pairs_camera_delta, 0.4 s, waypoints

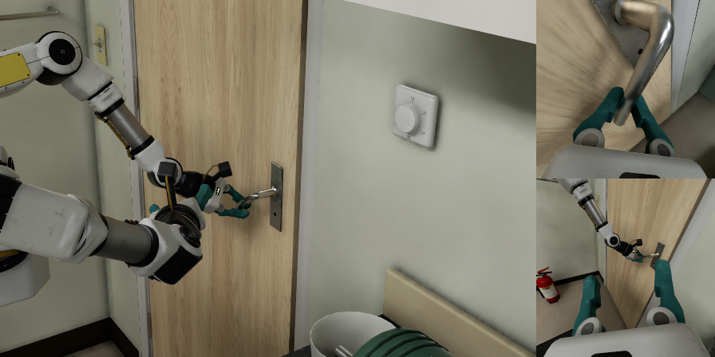R -139 39 1127, -6 -32 95, 93 -37 -7, 72. L -54 66 1550, 84 40 37, -19 85 -49, 6. Camera 1639, 2 -92 -40

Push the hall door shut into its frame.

R: position x=-1 y=+0 z=+0 rotation rx=+0.1 ry=+0.0 rz=-0.1 | L: position x=+9 y=-1 z=+3 rotation rx=-0.2 ry=-1.0 rz=-0.2 grip=-6
